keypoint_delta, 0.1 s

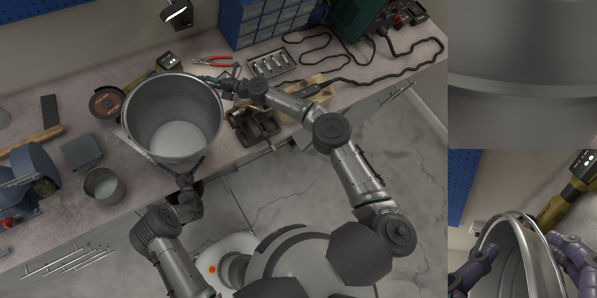R 18 683 490, -85 34 40, 48 82 32, 36, tips 0 -24 97, 8 23 97, -8 25 97. L -46 829 292, -21 9 97, 98 0 21, 83, tips 0 69 83, 8 -71 81, -8 -69 84. Camera 947, 10 92 37, 99 -11 0

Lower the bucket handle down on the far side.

R499511497505498514498495500i500500500m500499500 L500500501t500499501i500501501m500501501
